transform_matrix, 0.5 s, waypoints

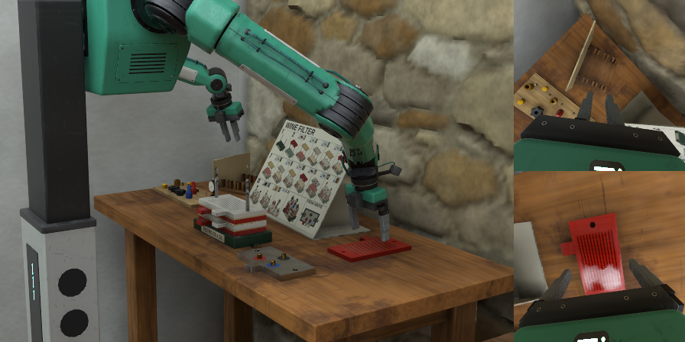R 634 -201 877, 17 0 -99, 0 -100 0, 110. L 640 522 1012, 35 9 -93, 54 -83 12, 24. Base. Camera -639 -1700 1457, 51 83 -21, 85 -53 0
right matrix: 0.986 -0.003 0.169 0.634 -0.003 -1.000 0.004 -0.201 0.169 -0.004 -0.986 0.877; gripper: 0.110
left matrix: 0.768 0.538 0.347 0.640 0.543 -0.835 0.093 0.522 0.340 0.117 -0.933 1.012; gripper: 0.024
base: 0.000 0.000 0.000

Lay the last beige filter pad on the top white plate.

right matrix: 0.986 -0.003 0.168 0.634 -0.004 -1.000 0.004 -0.201 0.168 -0.005 -0.986 0.877
left matrix: 0.835 0.348 0.427 0.698 0.311 -0.938 0.156 0.620 0.455 0.003 -0.891 0.989
